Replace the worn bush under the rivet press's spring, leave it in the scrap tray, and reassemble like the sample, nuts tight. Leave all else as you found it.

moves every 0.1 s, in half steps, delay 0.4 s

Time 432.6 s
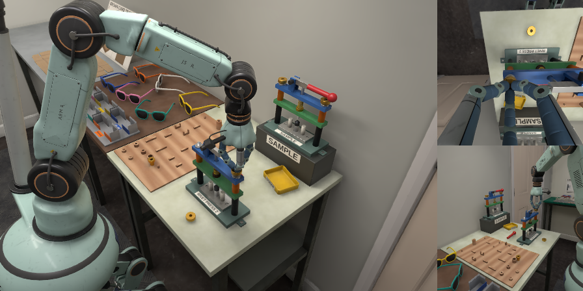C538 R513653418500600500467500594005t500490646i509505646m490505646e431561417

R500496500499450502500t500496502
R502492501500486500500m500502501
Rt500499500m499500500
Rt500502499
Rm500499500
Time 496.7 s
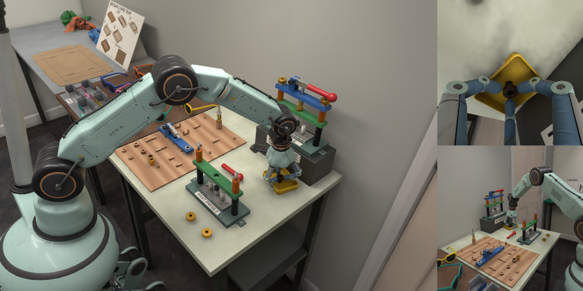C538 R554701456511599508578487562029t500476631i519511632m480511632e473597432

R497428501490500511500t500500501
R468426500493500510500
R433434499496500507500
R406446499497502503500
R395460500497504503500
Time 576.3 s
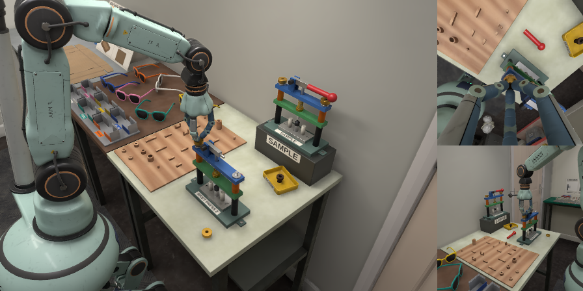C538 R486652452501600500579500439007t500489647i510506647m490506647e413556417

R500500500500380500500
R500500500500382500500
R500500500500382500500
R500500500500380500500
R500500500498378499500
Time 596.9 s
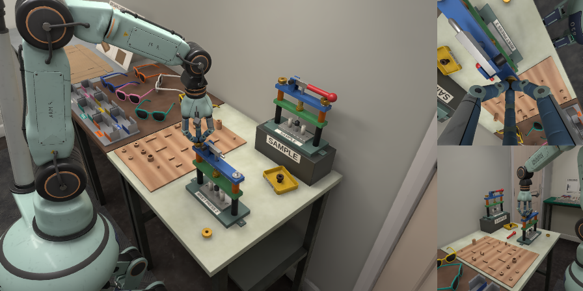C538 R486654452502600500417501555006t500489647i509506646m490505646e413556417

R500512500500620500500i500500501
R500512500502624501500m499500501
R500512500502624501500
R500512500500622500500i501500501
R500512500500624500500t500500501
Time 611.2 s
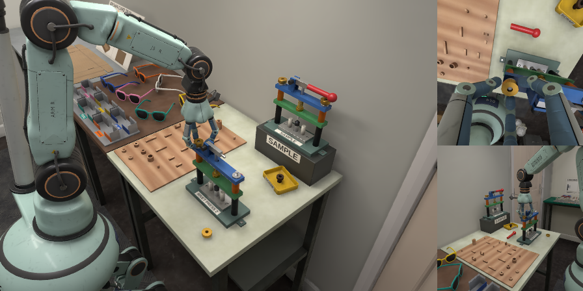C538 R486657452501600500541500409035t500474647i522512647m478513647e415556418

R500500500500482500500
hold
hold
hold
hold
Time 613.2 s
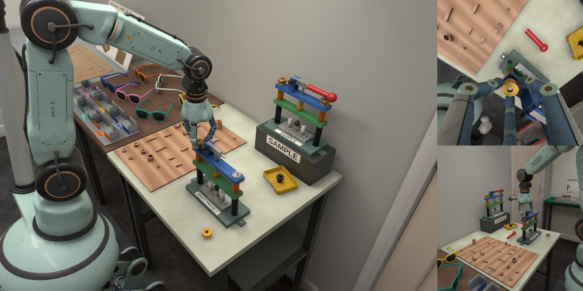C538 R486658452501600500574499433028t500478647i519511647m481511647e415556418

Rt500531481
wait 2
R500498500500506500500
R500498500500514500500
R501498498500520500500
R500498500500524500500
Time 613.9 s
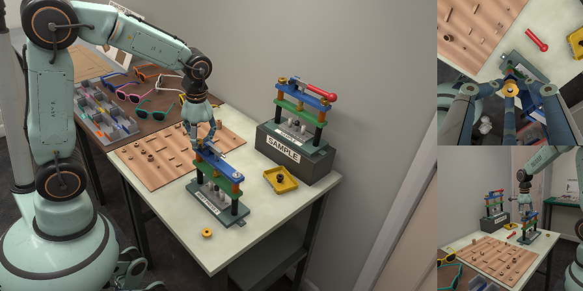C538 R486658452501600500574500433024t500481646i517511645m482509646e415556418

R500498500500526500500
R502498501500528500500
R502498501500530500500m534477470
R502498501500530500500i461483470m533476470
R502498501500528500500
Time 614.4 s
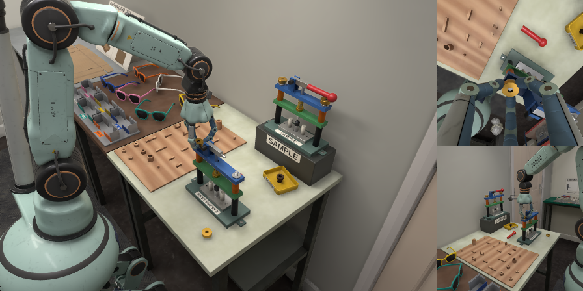C538 R485658452500600500562500421023t500481646i519508646m484511646e415556418

R504498501500528500500i460485470m530474471
R504498501500524500500
R504496501500518500500i459486470m530473471
R504498501500512500500
hold
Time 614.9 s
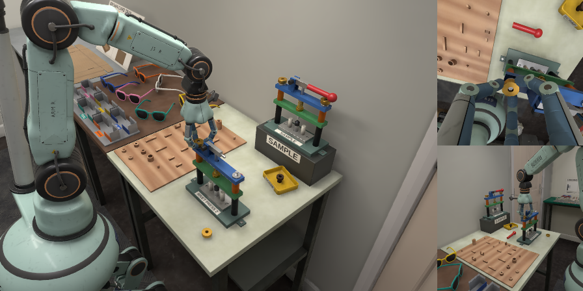C538 R485658452500600500539500408023t500481646i521506645m487513645e415556418

Ri459487470m530472471
hold
R500500500500500500500
hold
Rt501531481m529472471
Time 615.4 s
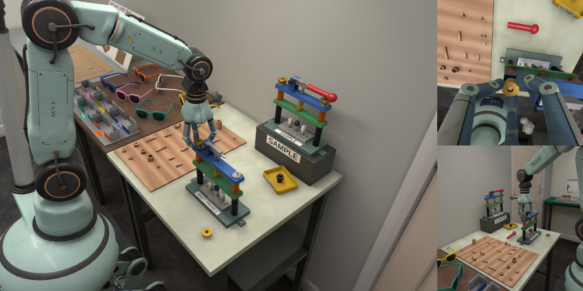C538 R485658452500600500529500404023t500481646i520506645m486512645e416556418

Rt501531481i458487470
Rt501527485i462488475m527474476
Rt500512494i483494492m513489492
Rt500499500i501500500m500501500
Rt500497500i502501500m498501500
Rt500496500i502502500m497501500
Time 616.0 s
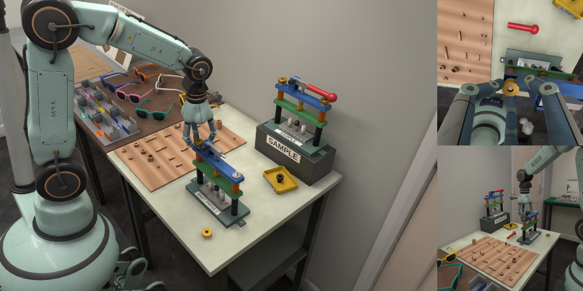C538 R485658452500600500529500404023t500481646i520507646m485511645e415556418

hold
Rt500499500m498500500
hold
Rt500499500i500502500m497500500
R502500501500490500500i500503500m496500500
R502498501501476498500
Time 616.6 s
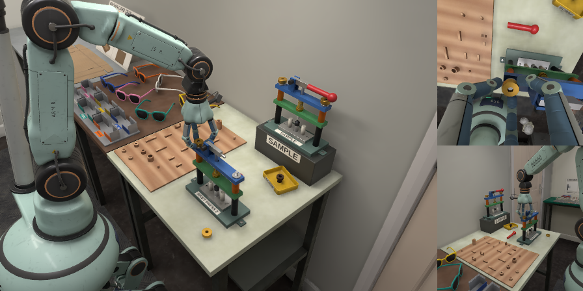C538 R485658452500600500529500404032t500476646i523509646m482514646e415556418

R502498501501462498500t500499501m498500501
R500498500501454498500i500501501m499499501
R500500500500452500500i500501500
R500500500500456500500
R500500500500464500500
R500500500500474500500
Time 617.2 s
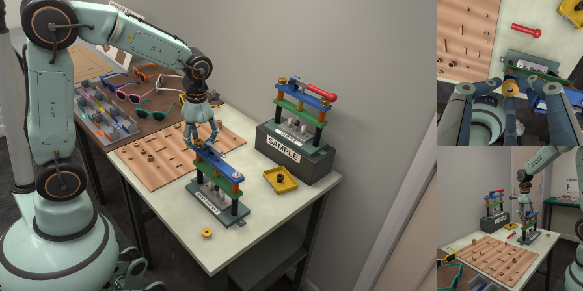C538 R486658452501600500548500412036t500474646i523512646m478514647e415556418

R500500500500486500500
hold
Rm499500500
hold
Rt500504500i497499501m504498500
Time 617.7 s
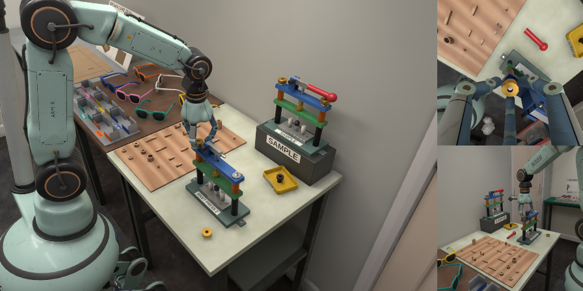C538 R486658452501600501573500432036t500474647i523513646m478513647e415556418

Rt500506500i496498501m505497500
Rt500506500i496498500m505497500
Rt500506500i495497500m505497500
Rt500500499i495497499m501499499
Rt500505498i494497498m507496497
Rt500519491i479488488m523487487
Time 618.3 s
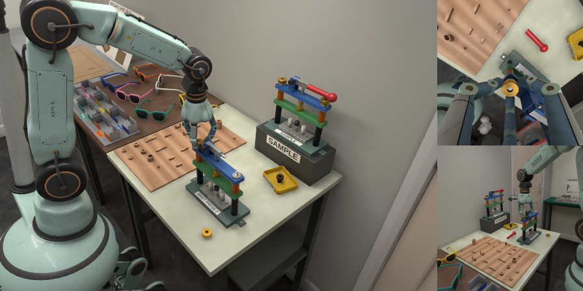C538 R486658452501600501574500433029t500478647i521512647m480511647e415556418

Rt500527486i471483479m531482478
Rt500525486
Rm529482479
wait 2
R500498500500506500500
R500498500500514500500
R502498501500522500500
R502498501500526500500t500527484i468483476m532479475
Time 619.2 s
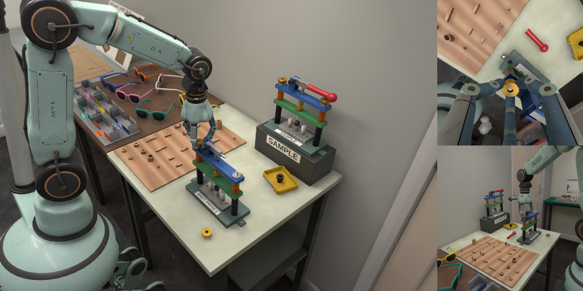C538 R486658452501600501574500433023t500481646i518510646m483510647e415556418

R502498501500528500500t500530481i464482472m534477471
R502498501500528500500t500532479i461482468m536474467
R502498501501522498500i460483468m534473468
R502498501501516498500i459484468
R504498501500512500500m533472468
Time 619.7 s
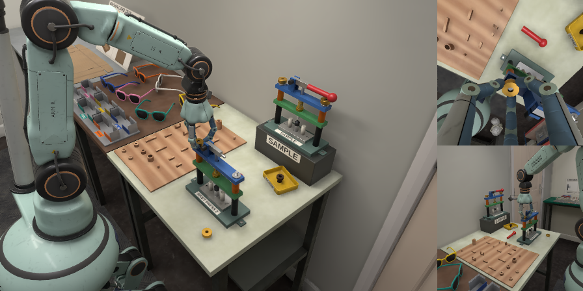C538 R485658452500600500560500420023t500481646i519507646m485513646e415556418

R504498501500512500500
R504498501500512500500i458485468m532471468
R504498501500512500500
R504498501500510500500
R500500500500496500500i458486467m532470468
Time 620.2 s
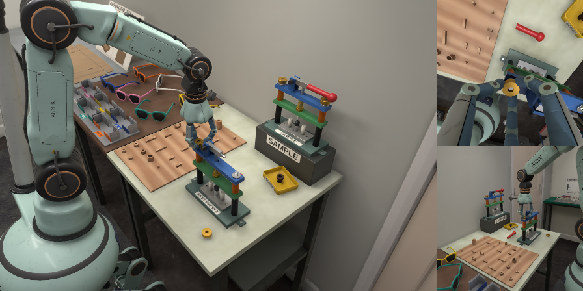C538 R485658452500600500549500413023t500481646i520507646m486513646e415556418

hold
hold
Ri458486467m532469468
hold
Rt500517491i476490487m520484486
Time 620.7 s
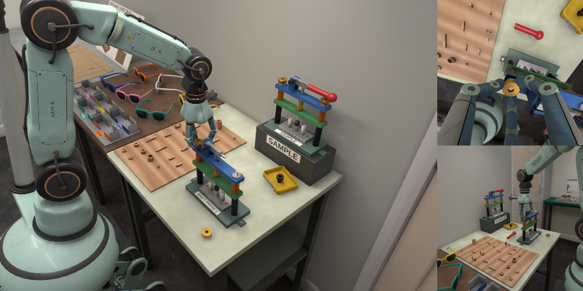C538 R485658452500600501547500412023t500481646i520508646m485512646e415556418

Rt500501500i500499500m501500500
Rt500498500i501501500m498501500
R502500501t500496500i502502500m496501500
Rt500493500i504505500m492502500
Rt500493500i504506500m491501500
Rt500496500i502504500m494500500
Rm498499500
R500496500i499500500
R500488500i499500500
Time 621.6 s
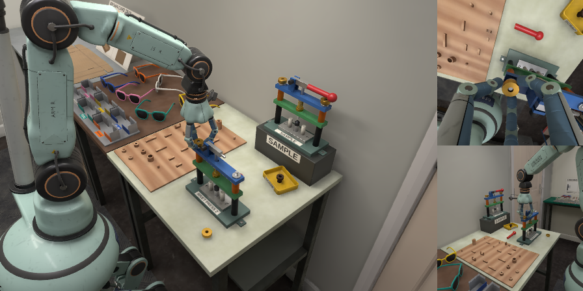C538 R485658452500600500547500412032t500476647i523510647m481514647e415556418

R500476500
R500464500
R499460485500490500500
R495460456500474500500
R494466429500456500500
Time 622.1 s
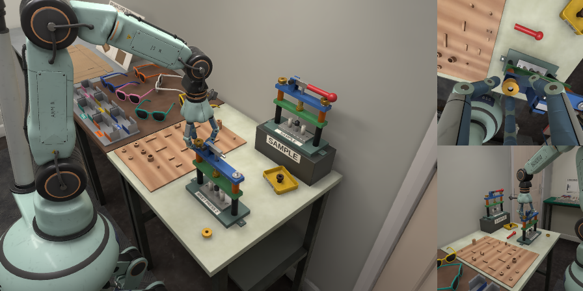C538 R485656452500600501547500412040t500472647i524514647m476514647e414556417

R491478409500442500500
R496498400498436499500
R505520401498434499500
R514542410498436499500
R523560417497440501500
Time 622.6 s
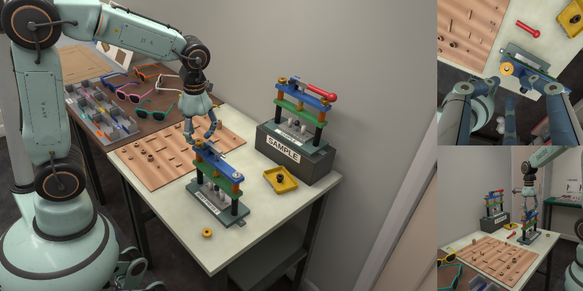C538 R485647443501600501562500422040t500472647i524514647m476514647e407555415

R527570423498444499500
R528572425498444499500
R526574431498448499500
R523584440498456499500
R516588457498470499500
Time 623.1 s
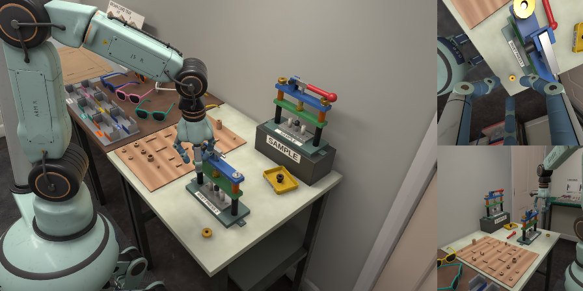C538 R487653418501600501595500469040t500472647i524514647m476514647e407555416

R507590477498484499500
R502576494
R500558500
R500538500
R500526500
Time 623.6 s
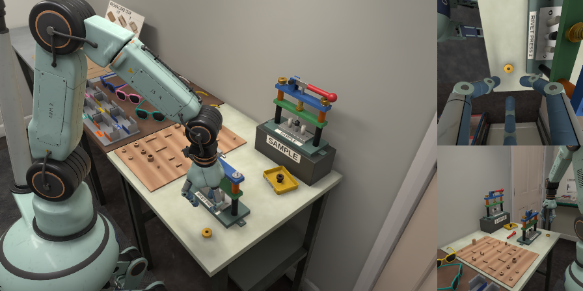C538 R493675401500600501599500511040t500472647i524514647m476514647e426559415

R500518500
R500512500
hold
R500502500
hold
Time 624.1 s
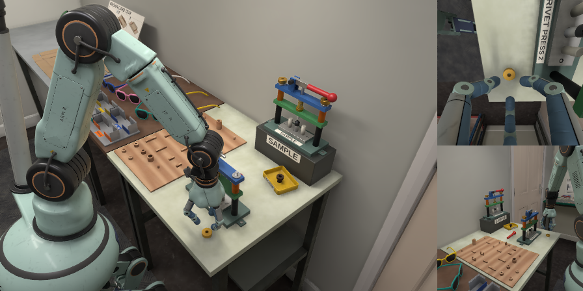C538 R494689401500600500599500513040t500472647i524514647m476514647e436562414

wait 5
R498514499
R497528501
R497536501
R498540499
R498534499
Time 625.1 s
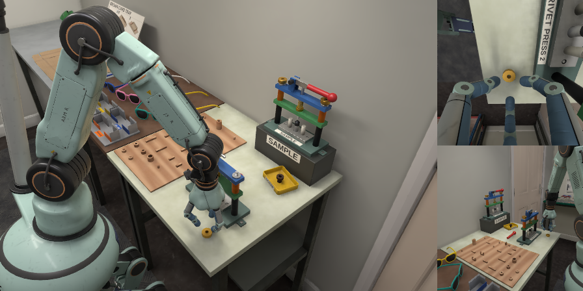C538 R494691401501600500599499513040t500472647i524514647m476514647e438563413

R497524501
R497516501
R497510501
hold
hold
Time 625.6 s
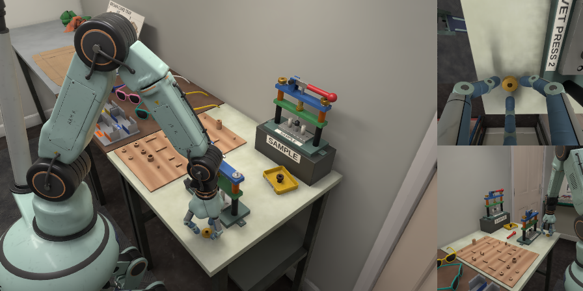C538 R493700401500600500599500513040t500472647i524514647m476514647e444566413

R500500500
hold
Rt500505500i495498500m504498500
hold
Rt500505500i495497500m504497500
Rt500505500i495497500m504497500
Rt500505500i495497500m504497500
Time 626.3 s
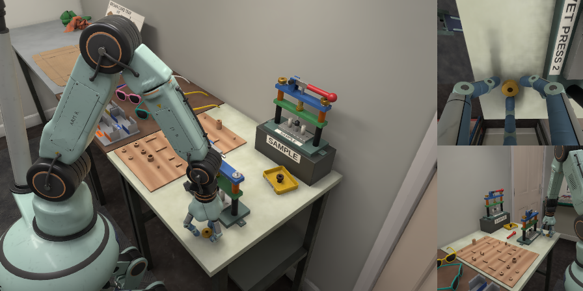C538 R493702401501600500599499513038t500473647i523513647m476514647e446567413

Rt500501499i498499499m501499499
Rt500504498i495497497m506497497
Rt500507497i491494495m510495495
R500500500500498500500t500509496i489493494m512494494
R500492500500494500500m511494495
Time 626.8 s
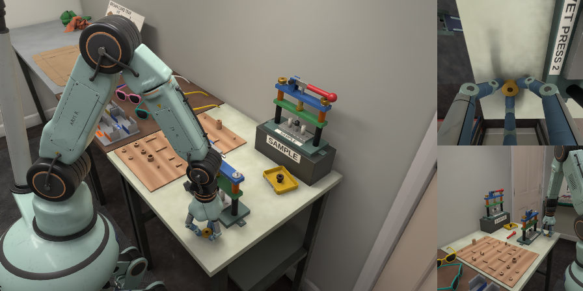C538 R493702401501600500599499513028t500479647i518511648m480511647e446567413

R500484500500488500500
R501474498500482500500i489495495m510493496
R501464498500474500500
R500444500500458500500
R501428503498442499500
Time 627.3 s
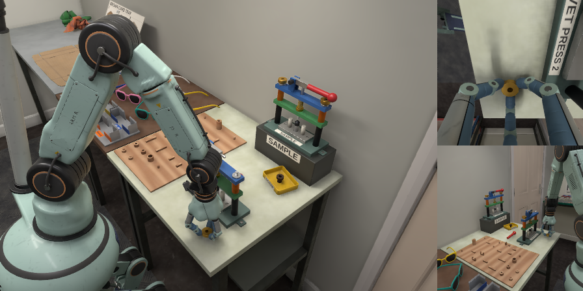C538 R493701401501600500599499516025t500480646i518510646m482511646e445567413

R508420507498424499500
R513420511500412500500
R517426512500408500500
R518430514500406500500
R520430517499404502500
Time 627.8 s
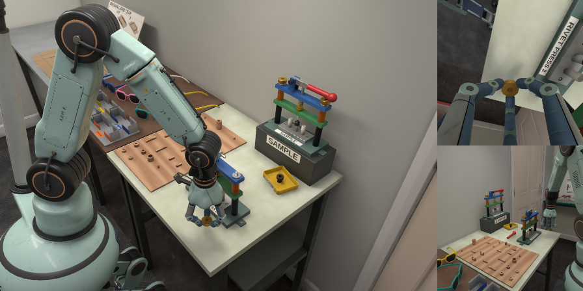C538 R493687401501600500585499553026t500480646i518510646m481511646e435562414

R520430515499406502500
R520430515500406500500
R520432517500404500500
R527444521500404500500
R535458528500408500500
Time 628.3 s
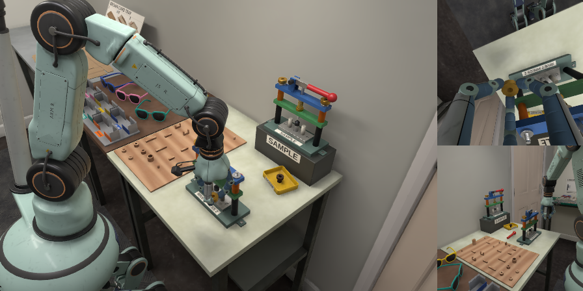C538 R497667405501600500514500599026t500480646i518510646m481511646e424558415

R543478535500412500500
R547494538500422500500
R540502532500438500500
R527502521500458500500
R517504514503472499500
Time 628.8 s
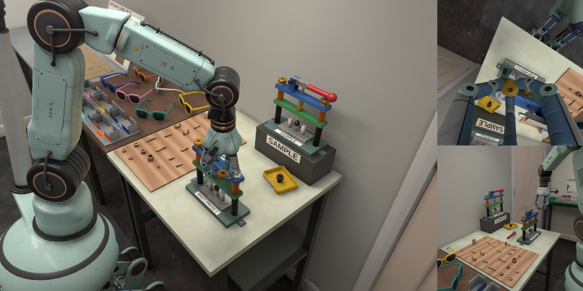C538 R506651412501600500428500569026t500480646i518510646m481511646e424558416

R510506507503484499500
R505508504
R502508501
hold
hold
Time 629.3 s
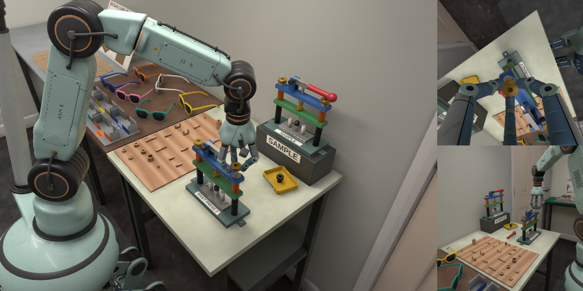C538 R513652417501600501407500537026t500480646i518510646m481511646e431560417

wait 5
R500502500
R498504499
R498506499
R498508499
R500508500
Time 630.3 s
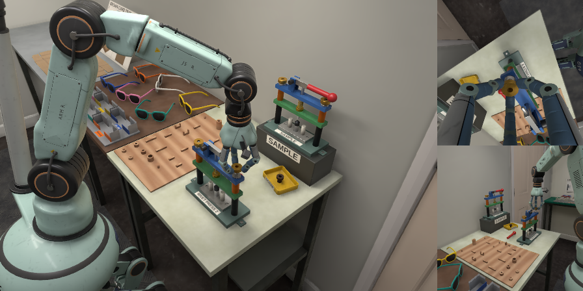C538 R513653417501600501407500537026t500480646i518510646m481511646e431561417

R500508500
R500508500
R500508500
R500500500
hold
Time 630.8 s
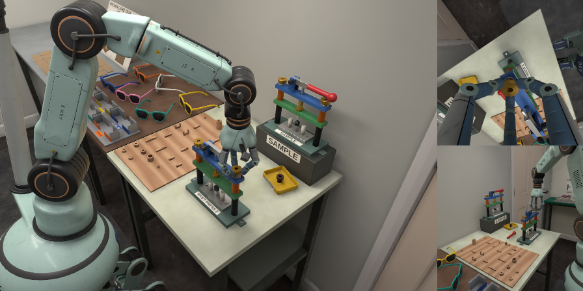C538 R513655417501600501407500537026t500480646i518510646m481511646e432561417

R500500500
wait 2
Rt500508497m511493494
Rt500507498i491496497m509494496
Rt500503499i496498498m504497498
Rt500499500i501500500m499500500
Rt500497500i502501500m498502500
Ri502501500m498501500
hold
Ri501501500
R500492500t500499500i502501500
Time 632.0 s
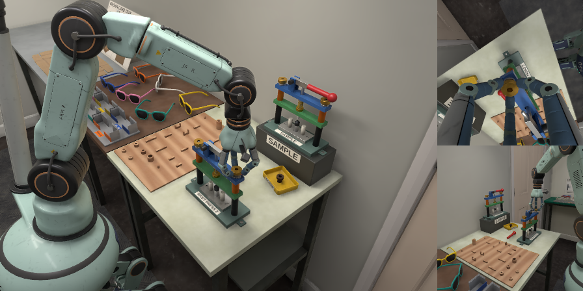C538 R513656417501600501407500537029t500477646i519511646m480511646e432561417

R500484500
R500482500m500501500
R500484500
R500488500
R500492500
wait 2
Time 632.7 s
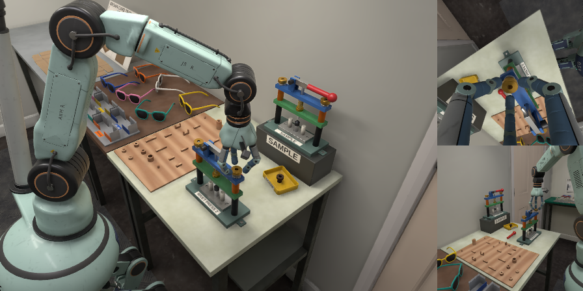C538 R513653417501600501407500537033t500475646i522512646m479512647e431560417

hold
R499502502498486499500t500509500i492496500m508495500
R501502503497474501500t500512500i490494500m510494500
R501502503497480501500t500512500i490494500m510494500
Rt500504498i494497497m506496497
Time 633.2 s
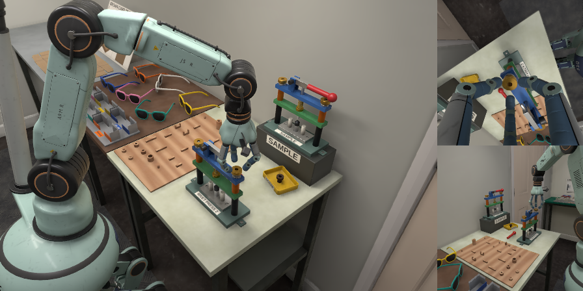C538 R513651417501600501407500537034t500475646i522512646m479513647e430560417

Rt500514493i482490489m518489489
Rt500504498i494497497m506496497
Rt500511495i487492492m513493492
Rt500505498i494497497m507497497
Rt500498501i502501501m498501501
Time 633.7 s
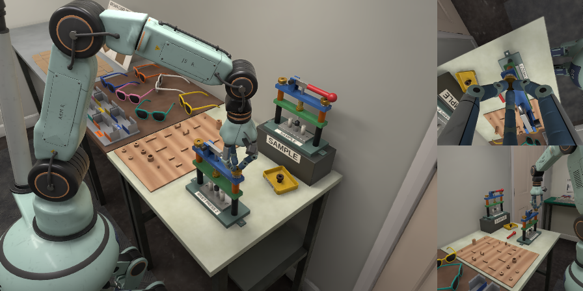C538 R513652418500600499403500525001t500491644i507504643m493504643e431561417

Rt500498501m498501501
Rt500497501i503502502m497502502
Rt500503499i496498499m504498498
Rt500507497i492496496m509495495
Rt500503498i495498497m505497497
Rt500496501i503502501m497502501
Rt500491502i508505503m492505503
Rm492505503
hold
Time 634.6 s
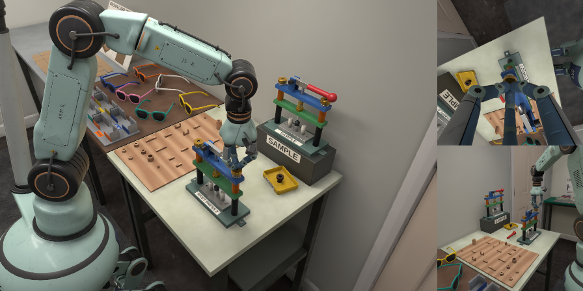C538 R513652418500600499403500525000t500492644i507504644m494503644e431561417

hold
Rm499501500
hold
hold
Rt500505500i496497500m504497500
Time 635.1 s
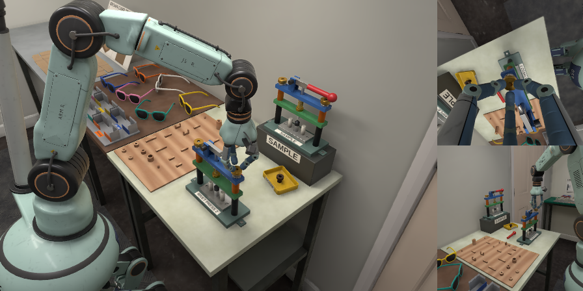C538 R513652418500600499403500525017t500483646i514508647m485508647e431561417

hold
Rt500505500i496498500m504497500
Rt500506497i491495495m509495495
Rt500501500i499500499m502500499
Ri501501501m499501501
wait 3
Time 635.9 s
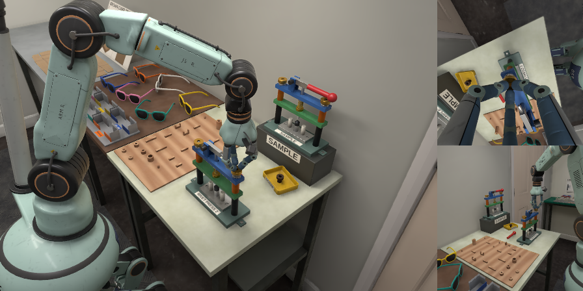C538 R513652418500600499403500525001t500491645i507504645m492504645e431561417

R500508500500498500500
R501516498500504500500
R501514498501546498500
R501512498501592498500
R500512500500614500500
R500512500500620500500
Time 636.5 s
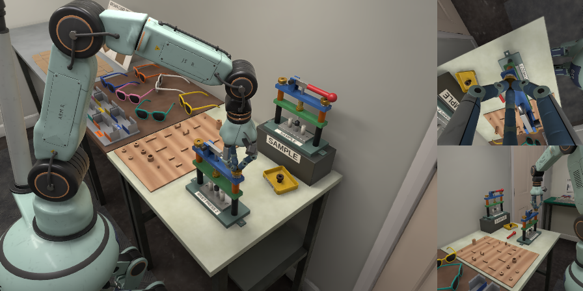C538 R513652418500600499403500524007t500489646i510506647m490506647e431561417

R501510498500622500500
R501510498500624500500m500499501
R501510498500624500500t500499501
R500510500500622500500
R500512500500620500500
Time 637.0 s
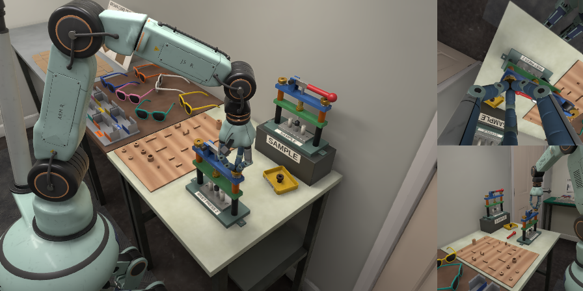C538 R513653418501600500448501585006t500489646i510505646m490506646e431560417

R501512498500622500500
R501512498500622500500
R501512498500622500500
R500512500500620500500i500502501m498498501
R500512500500620500500m498498500
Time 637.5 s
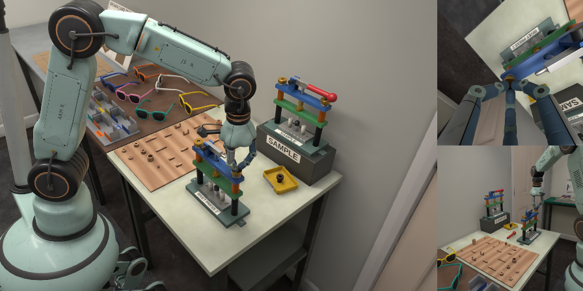C538 R513653418501600499563500578006t500489647i510505646m491506647e431561417

R500512500500620500500
R499512497500622500500i500502501m498498500
R501512498500622500500t500498501
R501512498500622500500
R498512499500622500500
